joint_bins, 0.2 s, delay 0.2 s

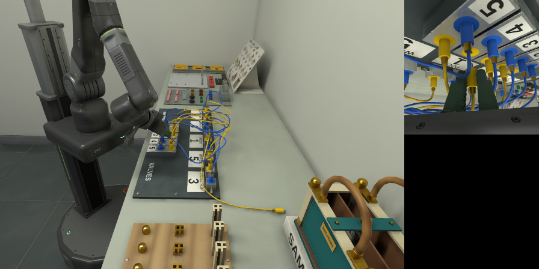R joints 7 35 107 57 57 -133, 412 81 90, 5 70 -71, -100 7 0, 12. Torso joints 490. Camera 946 -493 570, -46 71 -53, 82 57 4

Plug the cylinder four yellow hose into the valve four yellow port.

124 129 128 131 126 129 1 128
